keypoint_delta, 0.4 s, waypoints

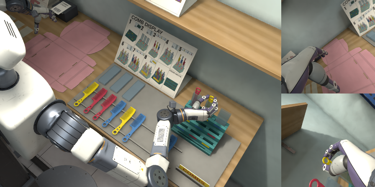R 353 1030 721, 63 -6 78, 77 -11 -63, 18, tips 16 30 125, 24 63 126, 7 63 125, -10 43 56, -22 42 51. L -426 977 1102, 0 100 0, -61 0 -79, 96, tips 15 12 123, 21 -106 124, 4 -106 125, -13 -107 122, -28 -104 102. Camera 1272, 4 81 58, 100 -4 0

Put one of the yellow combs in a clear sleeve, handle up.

R500502499497501503504500498t500497500i500502500m500502500r500500499l500500500 L500500500
